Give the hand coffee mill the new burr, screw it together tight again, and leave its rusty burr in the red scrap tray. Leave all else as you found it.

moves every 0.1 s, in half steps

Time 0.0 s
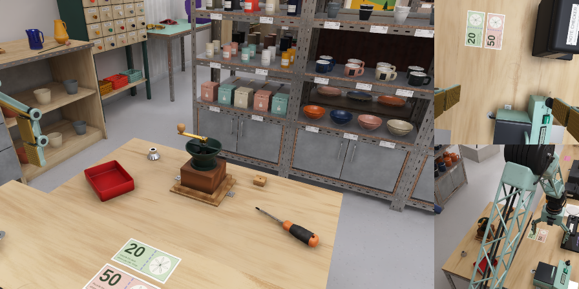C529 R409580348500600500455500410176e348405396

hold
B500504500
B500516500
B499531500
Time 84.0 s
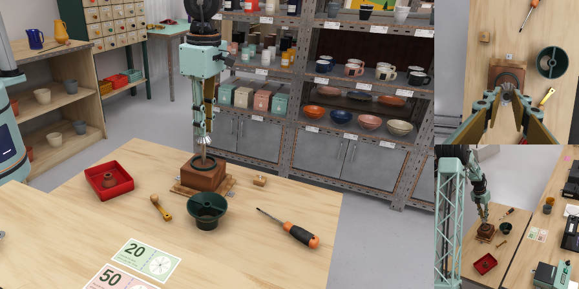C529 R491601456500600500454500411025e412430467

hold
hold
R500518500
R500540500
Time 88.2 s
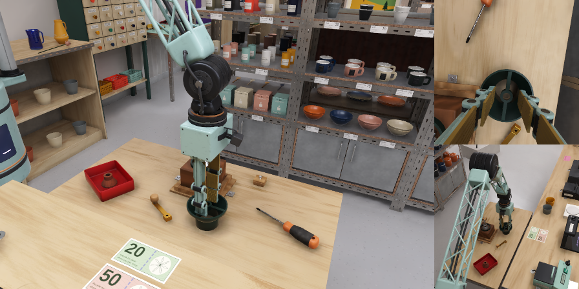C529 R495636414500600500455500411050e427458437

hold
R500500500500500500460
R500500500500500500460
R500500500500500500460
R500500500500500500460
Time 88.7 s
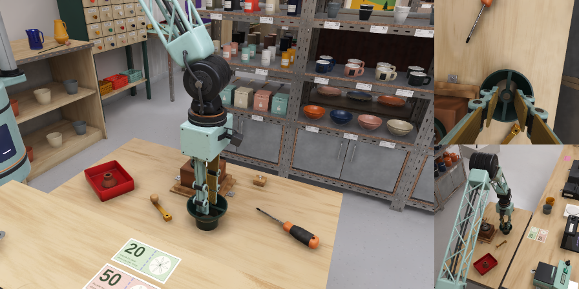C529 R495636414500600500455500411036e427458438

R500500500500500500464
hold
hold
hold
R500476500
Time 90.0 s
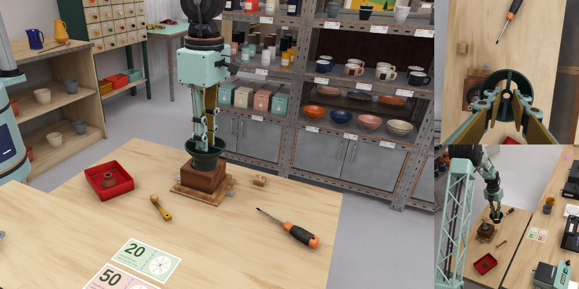C529 R493597435501600499454499411024e410430455

R492410591
R492442593504502501500
R493486587
R498550555
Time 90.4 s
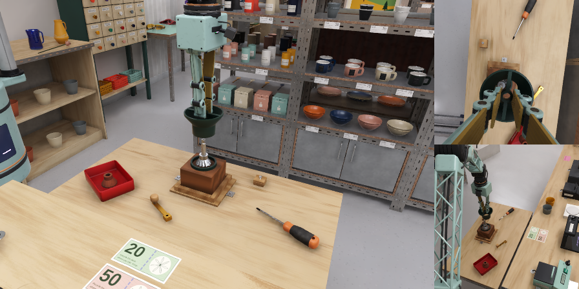C529 R491585454501600499453499412024e403421467

R499594518
R502596501
R500564500
R500528500
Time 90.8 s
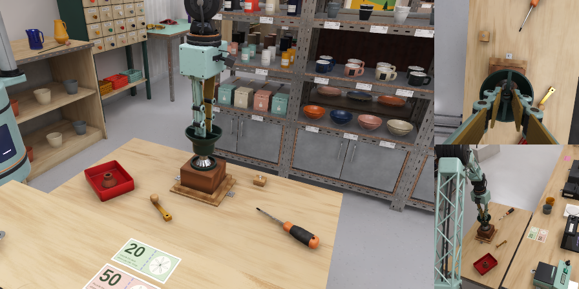C529 R491603457500600500453500412024e412430467

hold
hold
hold
R499504502
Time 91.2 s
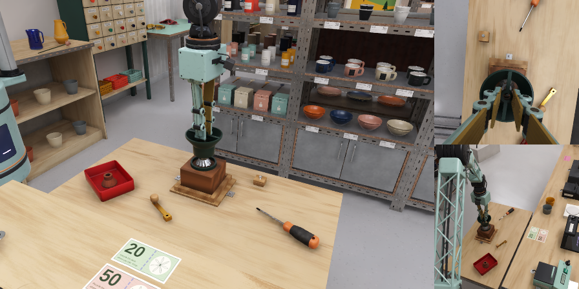C529 R491604456500600500453500411024e413431467

R499510502
R500516500
R500516500
R500508500
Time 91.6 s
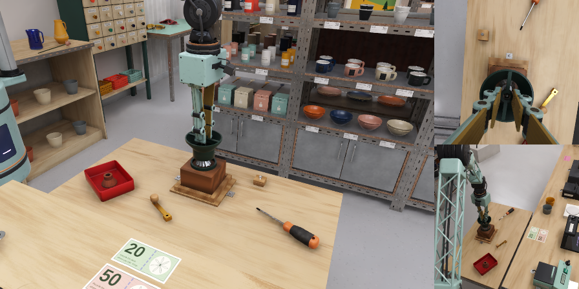C529 R491607457500600500453500411024e415433467

hold
hold
R500498500
R500502500
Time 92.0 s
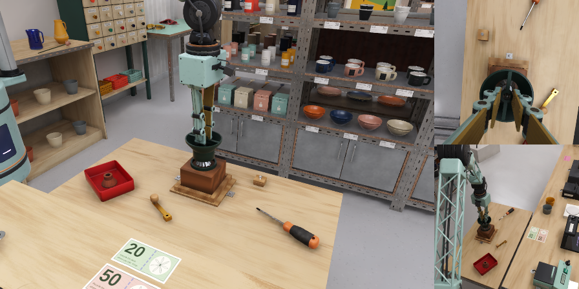C529 R491608457500600500453500411024e415433466

R500520500
R500538500
R500534500
R500516500500500500526
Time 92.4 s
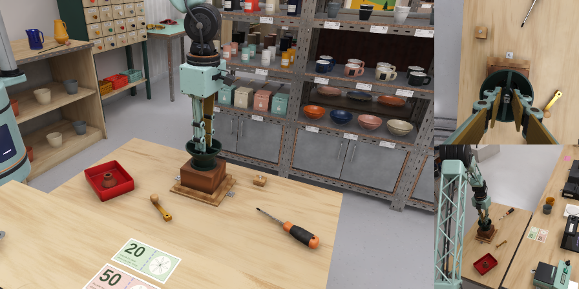C529 R491614457500600500453500411024e418437466

R500502500
hold
hold
hold
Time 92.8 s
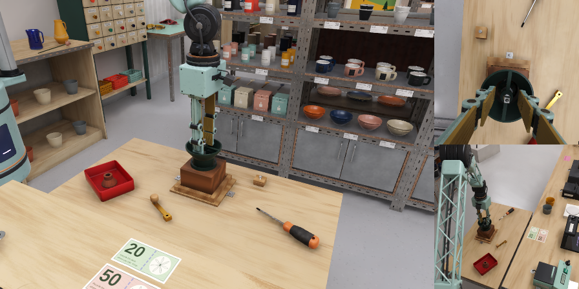C529 R491614457500600500453500411050e418437466

hold
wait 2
R500478500
R497452497
R488426482500504500500
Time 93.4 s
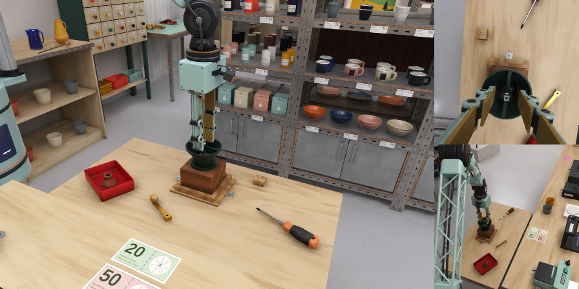C529 R491609456500600500454500411050e415434466

R475424460500510500500
R459466429500518500500
R444518408499526502500
R442556400501532502500
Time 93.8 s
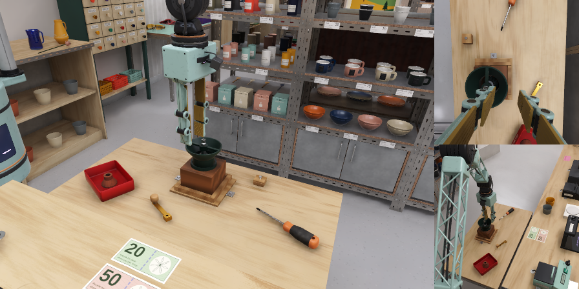C529 R484600445501600500445501417050e407427458

R439564403499534502500
R444572408498532501500
R451584419498530501500
R461598438498524501500
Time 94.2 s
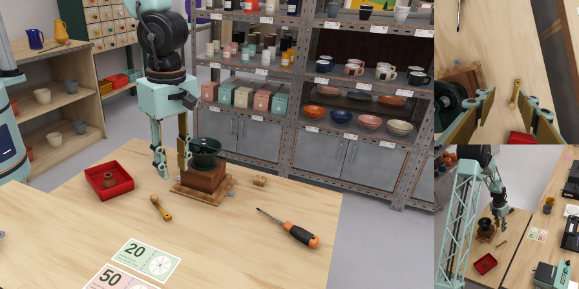C529 R470618423501600501424501435050e410434443

R474604458498518501500
R487588480
R495562495
R499530502496500499500
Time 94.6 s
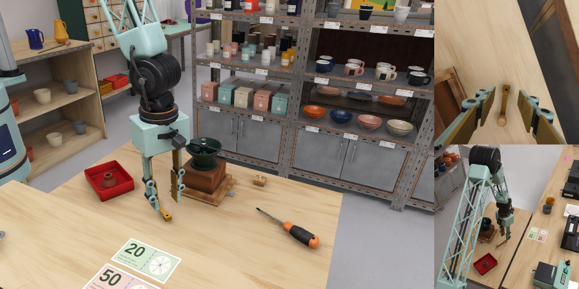C529 R466635417500600501419501441050e418446435

hold
hold
hold
R499522502
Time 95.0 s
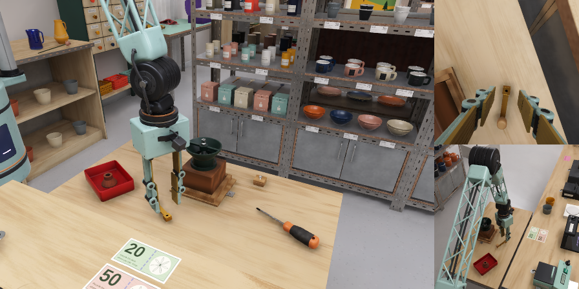C529 R466638417500600500419500441050e418447435

R499542502
R500554500
R498548499
R500532500
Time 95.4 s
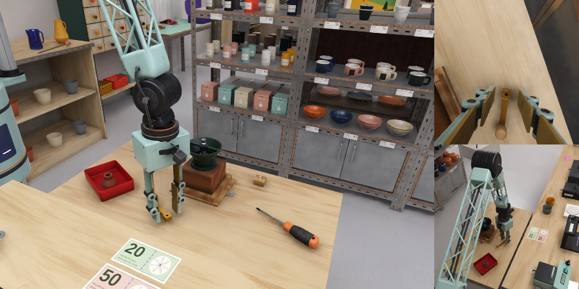C529 R466648417500600500419500441050e423454434

R500516500
hold
hold
hold
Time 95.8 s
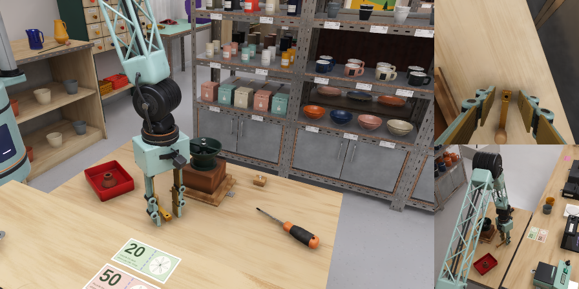C529 R466650417500600500419500441050e424456433

R500498500500500500460
R500500500500500500460
R500500500500500500460
R500500500500500500460
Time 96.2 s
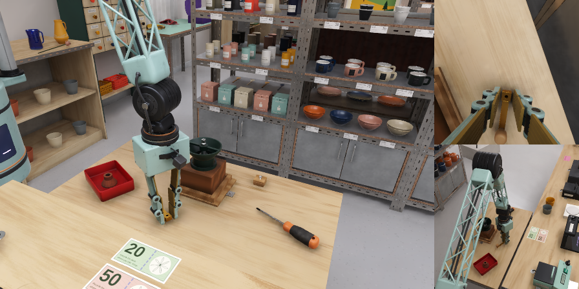C529 R466650417500600500419500441020e424456433

R500500500500500500472
hold
hold
hold
R500478500
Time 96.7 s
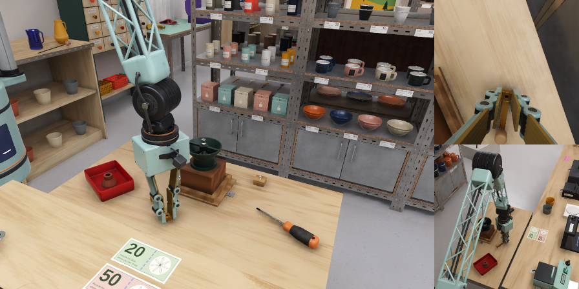C529 R466650417500600500419500441018e424456433

R502450501
R501416504502498501500
R506394510501494502500
R516386527503488505500
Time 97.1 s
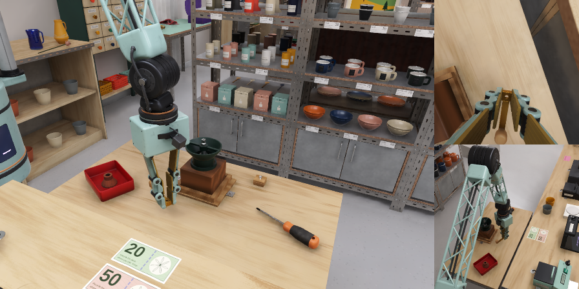C529 R467633418501600500420501440018e416443437

R529390545505480505500
R539402562506474508500
R545408572506470508500
R548416577507468506500
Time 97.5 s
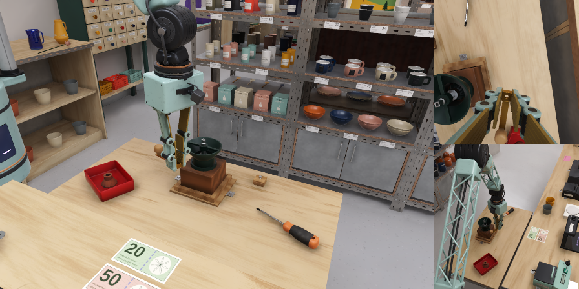C529 R475611431497600502433499426018e410431449

R551418580507468506500
R552422584507470506500
R554436585507474506500
R548482575505480505500
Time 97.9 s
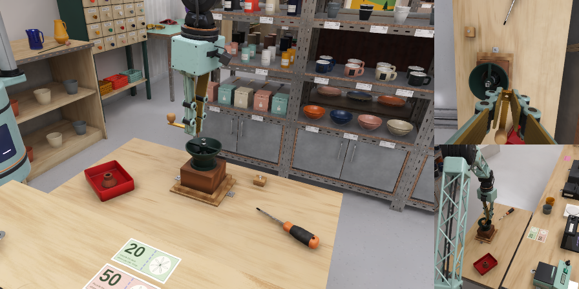C529 R486594448492600504451499413018e409428461

R540530560503484503500
R524558535
R505552514
R500530500503500497500
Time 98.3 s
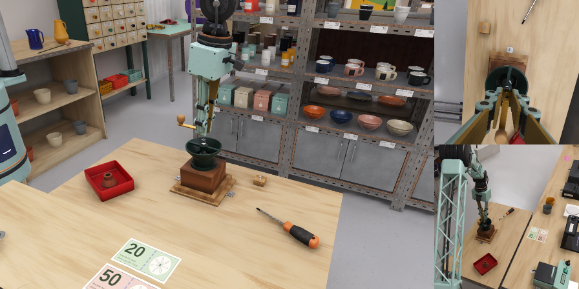C529 R491602457489599504457498410018e417435465

R501512498
hold
hold
R499506502
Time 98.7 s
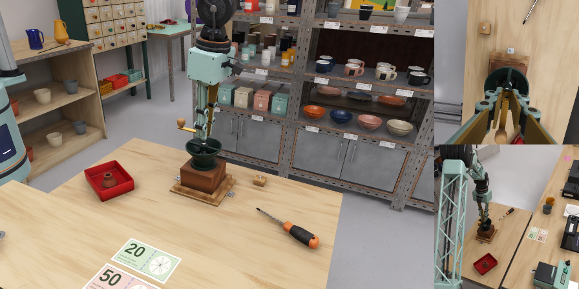C529 R491604456490599505457500410018e417436464

R499512502
R500522500
R498526499
R500518500
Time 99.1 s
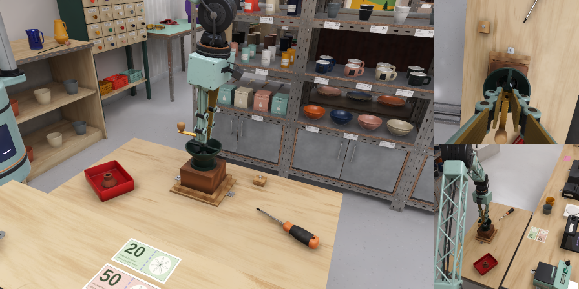C529 R491608457490599505457500410018e419438464

hold
R500502500
hold
R500502500500500500531
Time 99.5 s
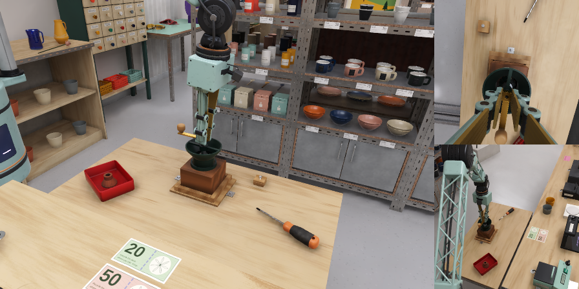C529 R491608457490599504457500410018e419438464

hold
hold
hold
hold
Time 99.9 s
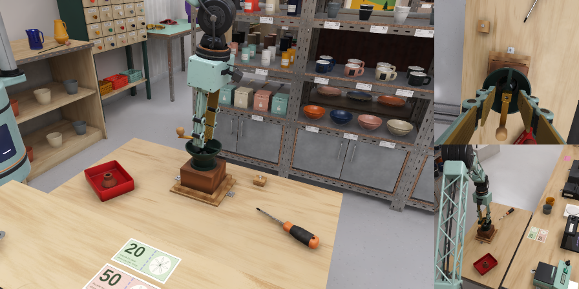C529 R491609457490599504457500410050e419439464

hold
R500496500
R502476499
R509454498
R527436499
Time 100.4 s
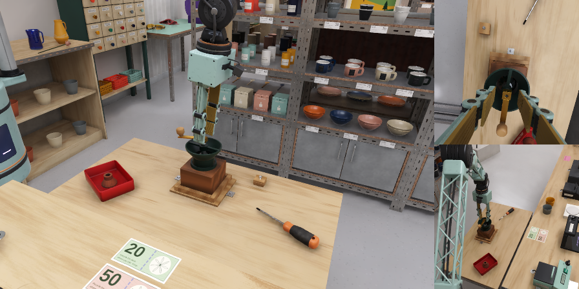C529 R492603456490599504457500410050e417436465

R551438501501500498500
R579488507499500498500
R594548513497500495500
R602588515497498495500
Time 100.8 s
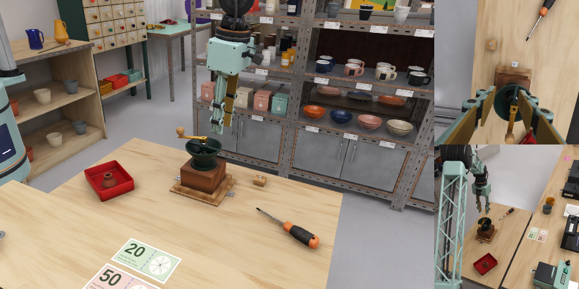C529 R504598457492600504457500410050e423442466

R593590515498500491500
R593592517497500489500
R589596516495500488500
R581600513497500489500
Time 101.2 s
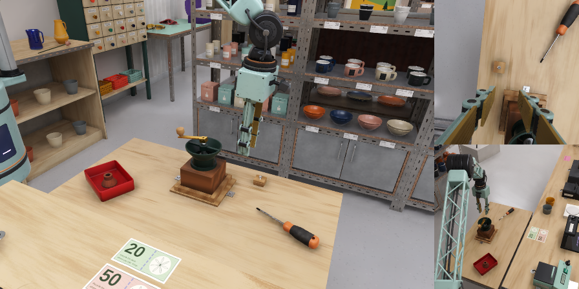C529 R527620461494600501457499410050e438465468

R568600510497500489500
R545586508499500489500
R521562506
R508532502
